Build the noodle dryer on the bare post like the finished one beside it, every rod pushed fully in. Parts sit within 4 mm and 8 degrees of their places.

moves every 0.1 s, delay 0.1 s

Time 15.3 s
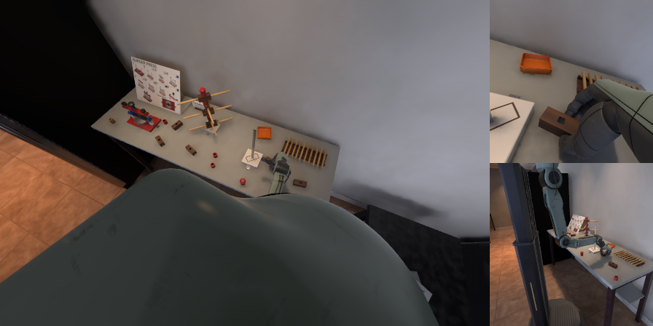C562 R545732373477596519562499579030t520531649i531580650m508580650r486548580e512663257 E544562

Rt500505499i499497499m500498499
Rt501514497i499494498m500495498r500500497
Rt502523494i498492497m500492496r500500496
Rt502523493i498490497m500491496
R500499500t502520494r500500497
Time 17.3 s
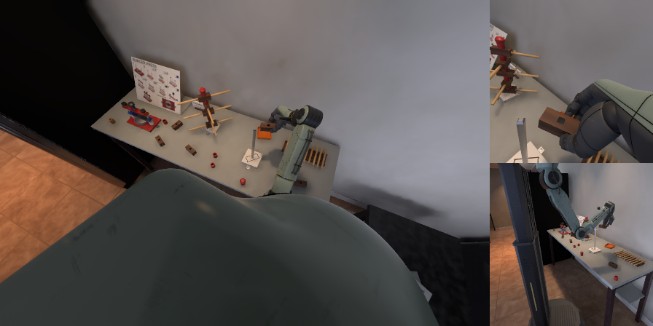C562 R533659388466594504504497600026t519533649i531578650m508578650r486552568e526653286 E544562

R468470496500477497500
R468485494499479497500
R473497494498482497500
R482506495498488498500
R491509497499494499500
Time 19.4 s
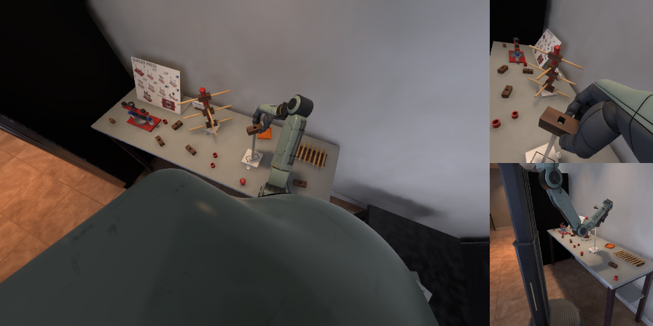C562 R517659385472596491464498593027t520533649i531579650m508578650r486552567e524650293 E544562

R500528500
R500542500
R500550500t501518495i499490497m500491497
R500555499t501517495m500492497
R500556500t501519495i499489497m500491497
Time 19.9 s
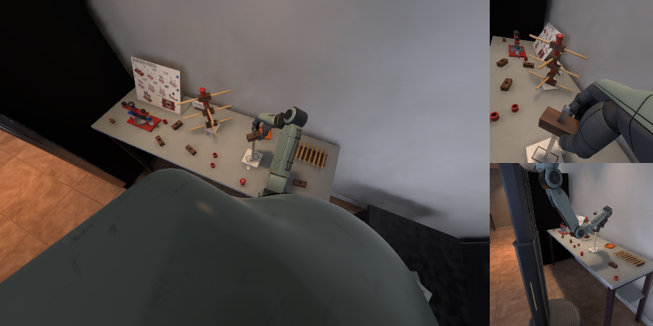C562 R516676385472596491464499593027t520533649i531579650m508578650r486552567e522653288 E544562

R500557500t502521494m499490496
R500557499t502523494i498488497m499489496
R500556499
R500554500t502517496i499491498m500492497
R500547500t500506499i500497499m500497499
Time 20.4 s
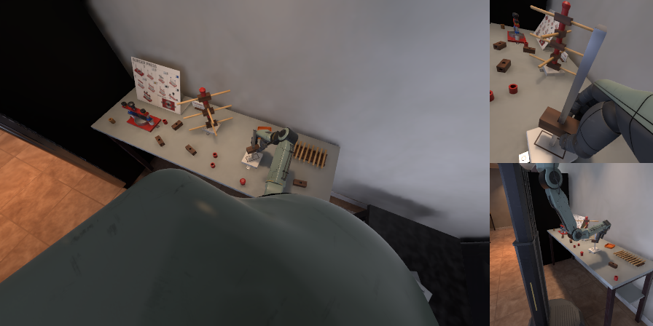C562 R516707385472595490464499593026t520533649i531578650m508578650r486552567e520656282 E544562

R501538500t500499500i501500500m500501500
R500527499i500501500
R500516499t500499500i500501500m500501500
R500507500
R500502500t500497500i500503500m500503500
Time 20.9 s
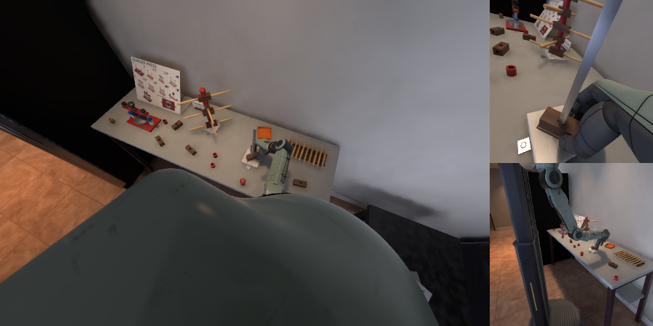C562 R516726384472595491464498593030t520531649i531580651m508580650r486552567e520655283 E544562

Rt500493499i500507499m500507499r500498504
Rm500509499r500498506
Rt500497500m500508500r500499506
R502499501m500502500r500499507
R508492504r500499506
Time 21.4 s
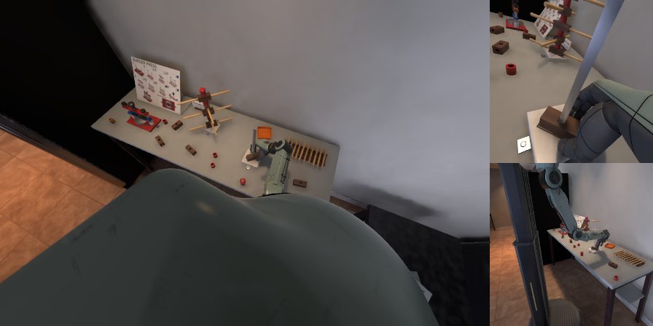C562 R516726384472596491464498593044t519524648i531587650m508589649r486550572e520655283 E544562

R513484508500499499500m500498500r500498505
R510477514499496497500r500499503
R502471518498493495500
R490461524498491492500
R478454528497489489500
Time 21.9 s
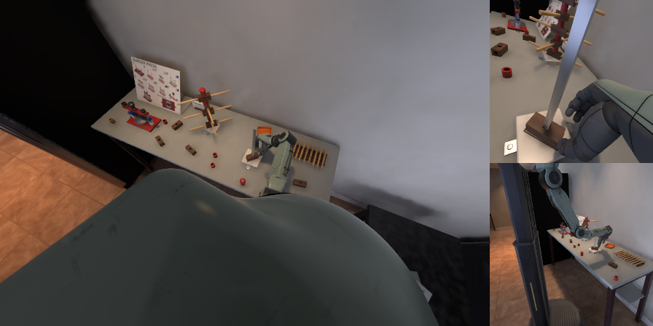C562 R520717390477597489459501591043t519525649i531587650m508587649r486548579e523652290 E544562

R468452527497490488500
R460457522499494488500
R454470514502499490500
R449484505505503493500
R446500493507507498500
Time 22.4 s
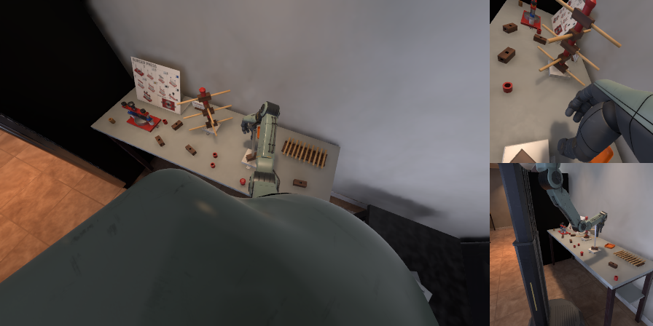C562 R503694402499599485449513585043t519525649i531587650m508587649r486548579e514645303 E544562

R446511485508509503500
R451522478506510510500
R458529475504511516500
R467535475499512521500
R475537477495511524500
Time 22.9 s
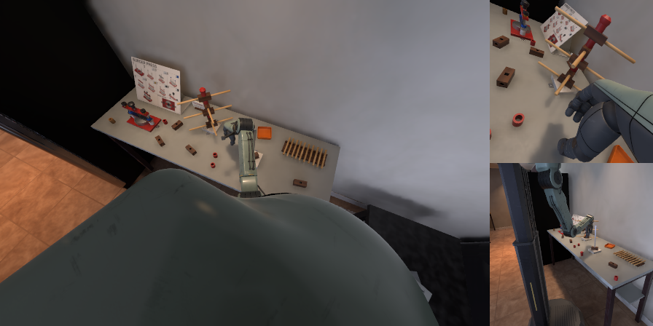C562 R475701395488599496464499593043t519525649i531588650m508587649r486548579e504656286 E544562

R483537482493511523500
R488534488492511520500
R489527494494507513500
R491519498498503506500
R495510500
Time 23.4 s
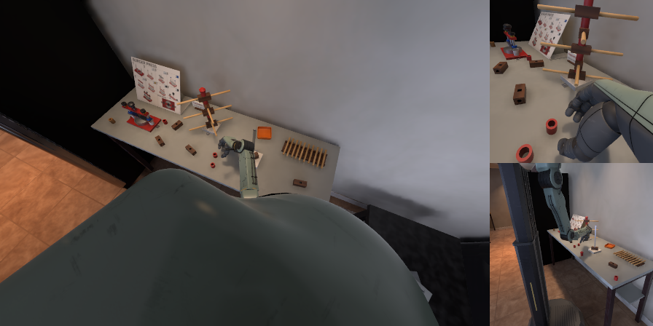C562 R463719386452587491483500599043t519525649i531588650m508587649r486548579e505659277 E544562

hold
hold
hold
R492507503
R485514507
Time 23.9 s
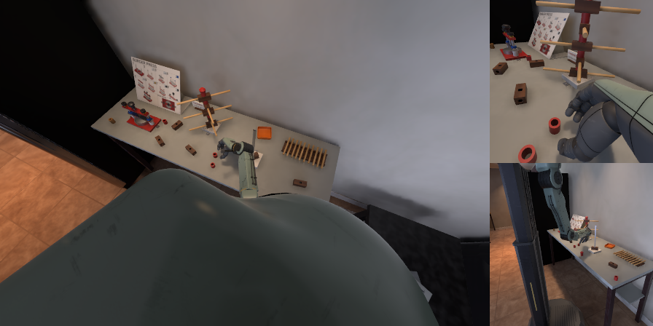C562 R460723387451587492484500599043t519525649i531588650m508587649r486548579e504658279 E544562

R481517506
R482517504t500502500i499499501m500499501
R484515500t500505500i499496501m500496501
R488511498t500505500i500495500
R494506499t500505500i500493500m500494500
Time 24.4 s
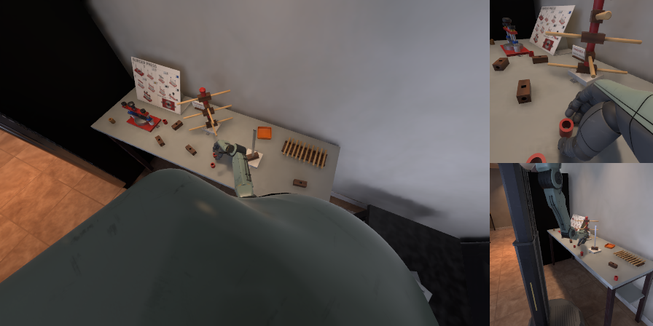C562 R451731388451587491483500599036t520529649i531584650m508584650r486548579e501656284 E544562

R499502500t500504500i500493500m500494500
Rt500504500i500494500m500494500
Rt500504500i500493500m500494500
Rt500505500i500493500m500494500
Rt499500500i500493500m500494500
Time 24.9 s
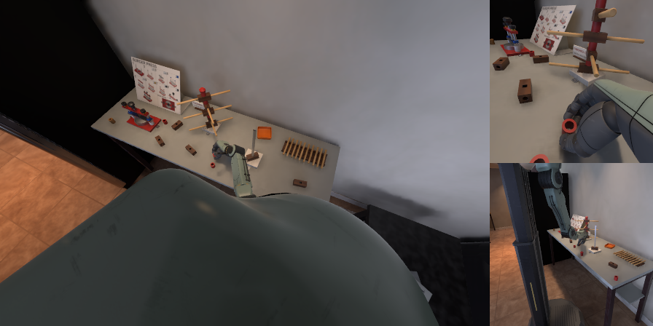C562 R451732389451587492484500599024t520533649i531576651m508577650r486548579e501656284 E544562

Rt500503499i500497499m500498499
Rt501509498i499497498m500498498r500500498
Rt501515496i499496497m500497497r500500496
Rt501515496i499494498m499495498
Rt501511497r500500496 E498498
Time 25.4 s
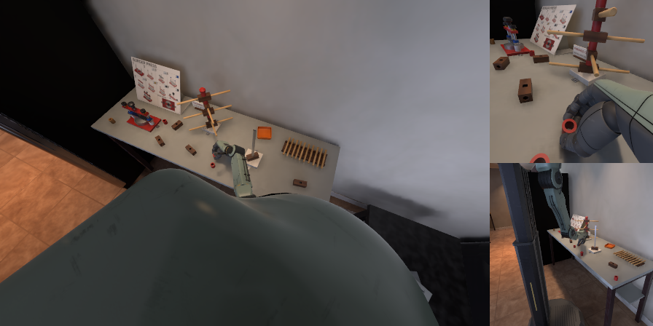C562 R451732389451587492484500599021t520535648i531574650m508576649r486548576e501656284 E544562

Rr500500497 E482486
Rr500501497 E455465
Rr500501497 E431446
E423440
Rr500501497 E438452
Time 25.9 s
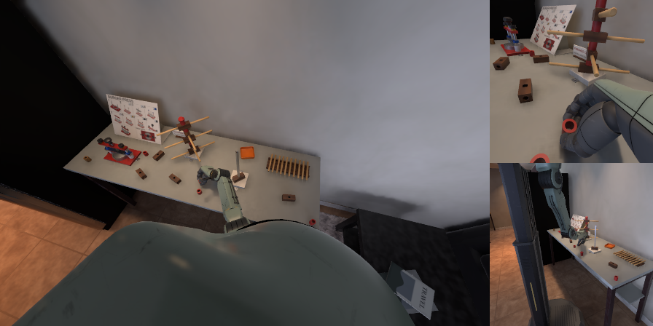C551 R416735370454587480461500592021t520535648i531574650m508575649r486549571e489659281 E530551

hold
Rm500496498r500501497
hold
hold
hold
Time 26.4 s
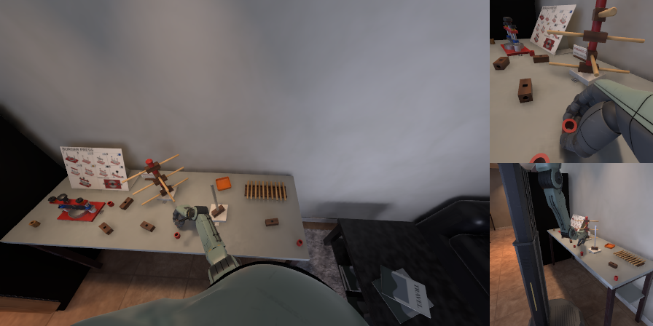C546 R399737358457587475449500586021t520535648i531574650m508575649r486551568e483661278 E523546

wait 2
R504489502501499500500t501509498i499495498m500497499r500501499
R509476504
R514462506503497499500
R517453506504495498500t501511497i499494498m500496499
R521448506505495497500t501512497i498493498m500495499
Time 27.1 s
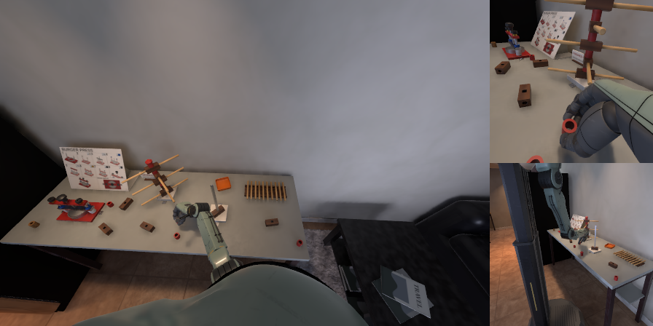C546 R404724359459588477446498584021t520535648i531574650m508576649r486552567e487663274 E523546

R524446507505495497500t501513497
R527447507505496497500
R529447508504498498500
R531448509503499498500t501512497
R532448510503500499500
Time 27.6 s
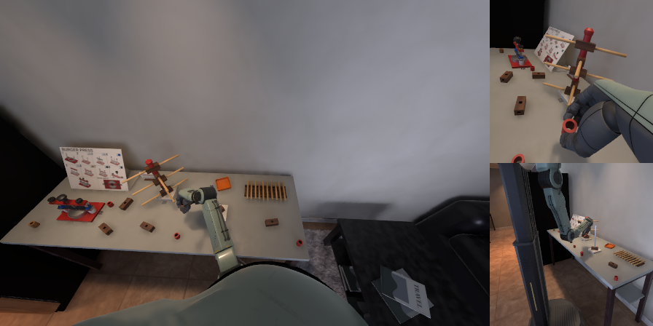C546 R419696364465592483442492581021t520535648i530574650m508576650r486552567e491664273 E523546

R534449511502502499500
R536451512501503499500
R538452512501503499500
R539453511500503500500
R541456510498503500500
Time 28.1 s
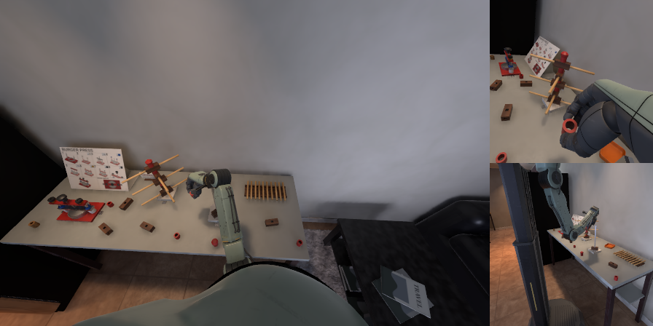C546 R439668369465593489446490583021t519535648i530574650m508576650r486552567e495661281 E523546

R542461509496503500500
R537472509492502501500
R528485508490501502500
R517499506492500502500
R507507503496499501500t501508498i499494499m500497499
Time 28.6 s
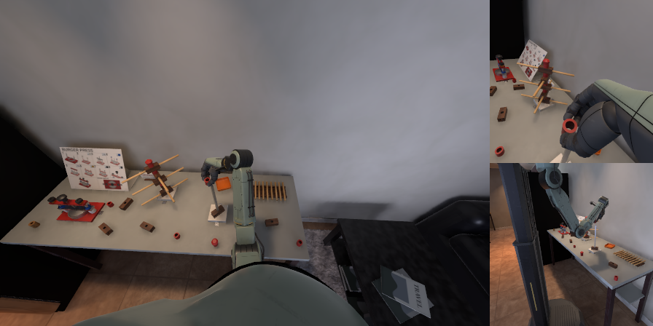C546 R456654373462591481450497586021t519535648i530574650m508576650r486552567e500657292 E523546

R502507500
hold
hold
hold
R500504502500500501500
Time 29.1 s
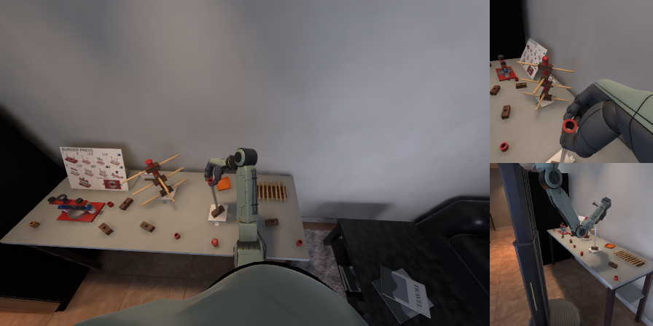C546 R459656373462590478449499586021t519535648i530574650m508576650r486552567e502656292 E523546

R500507503
R500507501500500501500
R500505500
R500506500
R500507500
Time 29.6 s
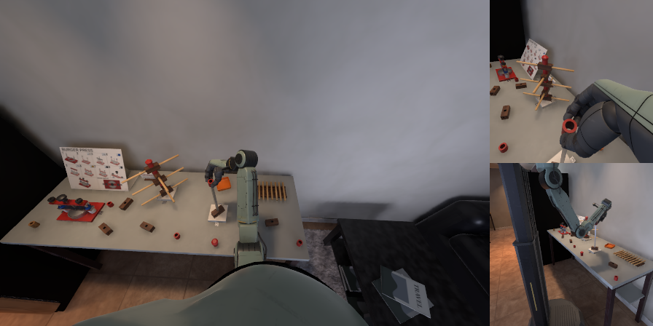C546 R458659374460589478449499586021t519535648i530574650m508576650r486552567e502657291 E523546

R500509500
R500510500
R500507500
hold
hold
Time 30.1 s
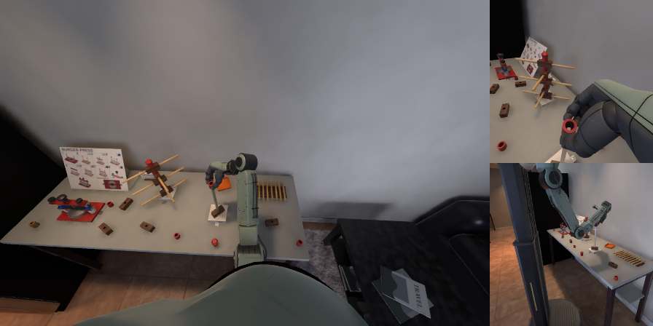C546 R458663374460589478449499586021t519535648i530574650m508576650r486552567e502658289 E523546

hold
R500512500
R500525500
R500537499
R500545500
R500550500
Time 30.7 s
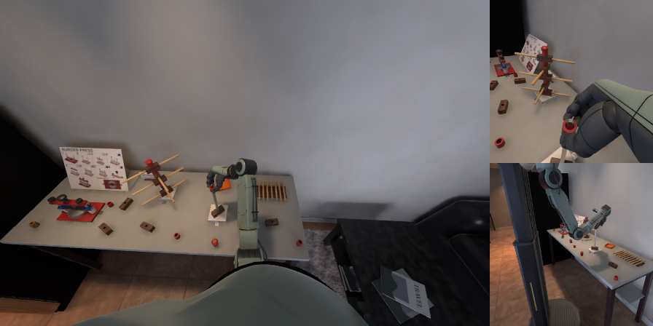C546 R458673374461589478449499586021t519535648i530574650m508576650r486552567e502660285 E523546

R501551500t501511497i499493498m500496498
R501551499t501512497m500495498
R500550499
R500550500t501512497
R501549500t501509498i499494498m500496499
